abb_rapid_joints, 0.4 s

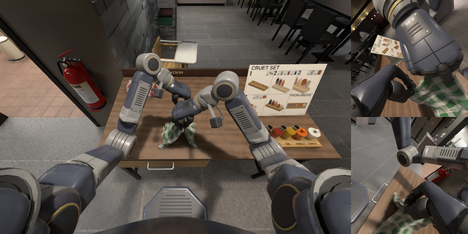R joints 29 48 -54 111 71 -97 -24, 377 -26 1008, 0 0 -100, 7 100 0, 0, tips 14 37 124, 22 50 125, 6 51 126, -10 43 56, -22 42 51. L joints -4 50 -19 82 50 -104 -43, 484 -25 1006, 0 0 -100, -7 100 0, 0, tips 12 -37 124, 24 -48 125, 8 -52 124, -11 -43 56, -22 -41 51. Torso joints 600. Base. Head 0 54. Camera 107 0 1451, 58 0 -81, 0 -100 0
T_ROB_R: MoveAbsJ [28.6,48.1,-53.8,110.9,70.9,-97.3,-24.3], vmax, fine, tool0;
T_ROB_R: g_MoveTo 0.0;
T_ROB_R: Set_thumb [13.6,36.8,124.4];
T_ROB_R: Set_index [22.1,50.2,124.9];
T_ROB_R: Set_middle [5.6,50.8,125.6];
T_ROB_R: Set_ring [-10.1,42.6,55.7];
T_ROB_R: Set_little [-21.9,41.9,50.9];
T_ROB_L: MoveAbsJ [-4.1,49.5,-19.1,82.5,49.9,-104.2,-42.6], vmax, fine, tool0;
T_ROB_L: g_MoveTo 0.0;
T_ROB_L: Set_thumb [11.7,-36.7,124.3];
T_ROB_L: Set_index [24.3,-47.9,125.0];
T_ROB_L: Set_middle [8.1,-51.8,124.5];
T_ROB_L: Set_ring [-10.6,-42.5,56.1];
T_ROB_L: Set_little [-21.9,-41.4,51.1];
Set_torso [600.3];
Set_base [0.0,0.0,0.0];
Set_head [0.0,54.4];

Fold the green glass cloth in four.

T_ROB_R: MoveAbsJ [30.4,54.7,-50.3,111.5,78.8,-100.3,-21.4], vmax, fine, tool0;
T_ROB_R: Set_thumb [19.1,72.8,106.5];
T_ROB_R: Set_index [19.1,34.3,117.4];
T_ROB_R: Set_middle [4.7,33.6,115.1];
T_ROB_R: Set_ring [-10.6,42.4,55.8];
T_ROB_R: Set_little [-21.5,41.9,51.0];
T_ROB_L: MoveAbsJ [-7.3,55.8,-18.4,80.3,50.8,-106.1,-38.2], vmax, fine, tool0;
T_ROB_L: Set_thumb [19.1,-73.4,106.2];
T_ROB_L: Set_index [17.5,-30.6,116.2];
T_ROB_L: Set_middle [4.3,-36.6,116.0];
T_ROB_L: Set_ring [-10.8,-42.8,55.7];
T_ROB_L: Set_little [-21.3,-40.6,51.4];
Set_torso [598.9];
Set_base [0.1,0.0,0.0];
